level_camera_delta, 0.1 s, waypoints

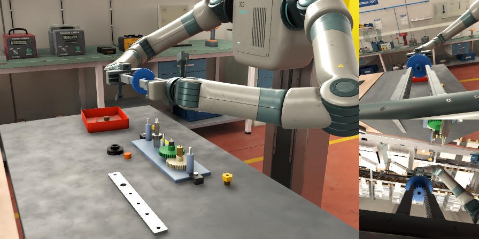R -120 252 1191, 46 -9 -88, 89 0 46, 28. L -88 246 1131, -46 9 88, 89 0 46, 36. Base. Camera 1286, 0 30 95, 100 0 0

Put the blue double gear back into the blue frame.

R500499501501500500472 L496500506499500499500 B500500500
